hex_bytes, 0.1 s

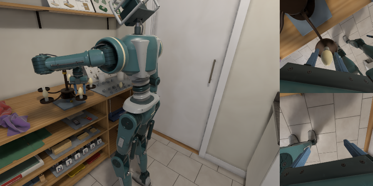R 117 939 1250, 0 100 0, 52 0 85, 110. L -413 462 1014, 1 100 0, 99 -1 15, 47. Base. Camera 1421, 2 41 91, 100 -5 0

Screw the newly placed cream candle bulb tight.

8008008008008008000008038037F88008008008ED800800800
